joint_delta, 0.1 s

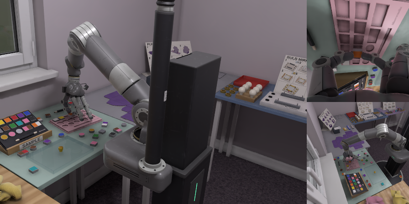R joints -8 50 -37 86 18 77 121, 642 -126 42, -6 17 -98, -99 7 8, 19, tips 0 -23 158, 30 118 163, 0 19 160, -30 118 162. Torso joints 656. Base. Camera -504 877 756, 50 -78 -39, -83 -56 7

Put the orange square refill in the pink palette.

R516532508437501520504497t500500499i500503498m500498499r500500500 B500500500
